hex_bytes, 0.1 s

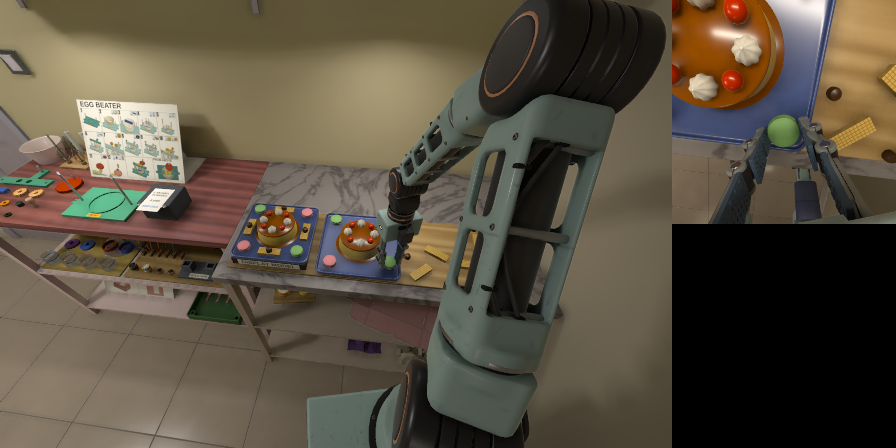R 156 634 460, 0 100 -1, 96 0 28, 40. Base. Camera 694, 0 72 69, 100 0 0

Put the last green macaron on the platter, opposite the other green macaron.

7F97FF826800800800B61800800800
